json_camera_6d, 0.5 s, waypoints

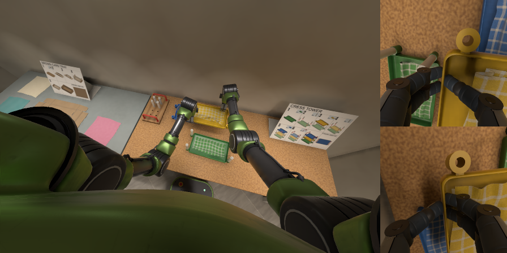R 250 -137 972, 0 59 81, -25 78 -57, 0, tips 0 -7 145, 12 7 146, -12 7 146. L 11 -44 923, 0 59 81, 25 -78 57, 0, tips 0 7 145, 12 -7 146, -12 -7 146. Base. Camera 960, 0 -46 -89
{"right": {"position": [0.250, -0.137, 0.972], "rotation": [0.970, 0.200, -0.141, -0.245, 0.785, -0.569], "gripper": 0.000, "thumb": [0.000, -0.007, 0.145], "index": [0.012, 0.007, 0.146], "middle": [-0.012, 0.007, 0.146]}, "left": {"position": [0.011, -0.044, 0.923], "rotation": [-0.969, -0.200, 0.144, 0.247, -0.783, 0.571], "gripper": 0.000, "thumb": [0.000, 0.007, 0.145], "index": [0.012, -0.007, 0.146], "middle": [-0.012, -0.007, 0.146]}, "base": [0.000, 0.000, 0.000]}

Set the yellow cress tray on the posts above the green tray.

{"right": {"position": [0.273, 0.011, 0.893], "rotation": [0.958, 0.237, -0.161, -0.286, 0.776, -0.562], "gripper": 0.000, "thumb": [0.000, 0.010, 0.136], "index": [0.012, -0.006, 0.139], "middle": [-0.012, -0.009, 0.138]}, "left": {"position": [0.031, 0.095, 0.850], "rotation": [-0.959, -0.235, 0.161, 0.285, -0.774, 0.566], "gripper": 0.000, "thumb": [0.000, -0.008, 0.137], "index": [0.012, 0.006, 0.139], "middle": [-0.012, 0.008, 0.139]}, "base": [0.000, 0.000, 0.000]}
